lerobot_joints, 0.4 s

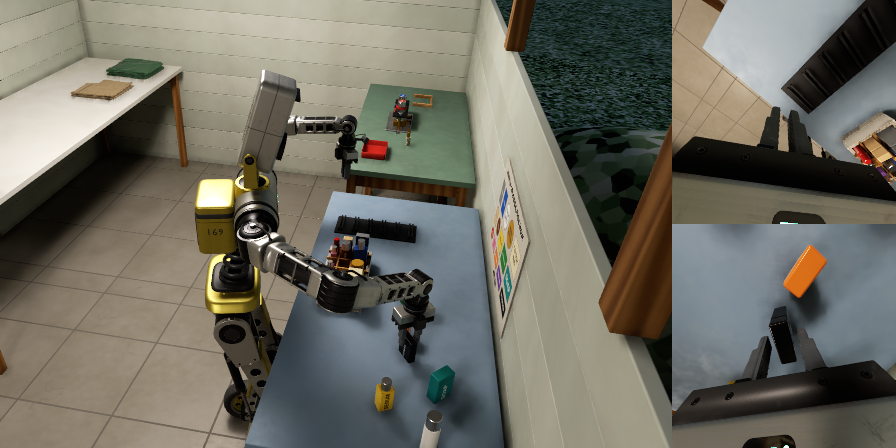R joints 96 53 -115 88 -85 71 -73, 479 -317 69, 0 0 -100, 96 29 0, 38. L joints 110 83 -103 97 -86 96 29, 389 460 196, 0 0 -100, 25 -97 0, 13. Torso joints 465. Base. Camera 86 -1414 1189, 12 83 -54, 99 -12 5
{"right_j1.pos": 96.4, "right_j2.pos": 53.4, "right_j3.pos": -114.6, "right_j4.pos": 88.5, "right_j5.pos": -85.2, "right_j6.pos": 70.9, "right_j7.pos": -73.2, "right_grip.pos": 35, "left_j1.pos": 109.6, "left_j2.pos": 82.5, "left_j3.pos": -103.2, "left_j4.pos": 97.5, "left_j5.pos": -86.5, "left_j6.pos": 95.7, "left_j7.pos": 29.4, "left_grip.pos": 12, "t1.pos": 465.0, "forward.pos": 0.0, "left.pos": 0.0, "turn_left.pos": 0.0}

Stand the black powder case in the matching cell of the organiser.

{"right_j1.pos": 95.9, "right_j2.pos": 53.3, "right_j3.pos": -114.6, "right_j4.pos": 88.3, "right_j5.pos": -85.5, "right_j6.pos": 70.4, "right_j7.pos": -73.2, "right_grip.pos": 8, "left_j1.pos": 109.6, "left_j2.pos": 82.5, "left_j3.pos": -103.2, "left_j4.pos": 97.5, "left_j5.pos": -86.5, "left_j6.pos": 95.7, "left_j7.pos": 29.4, "left_grip.pos": 12, "t1.pos": 465.0, "forward.pos": 0.0, "left.pos": 0.0, "turn_left.pos": 0.0}
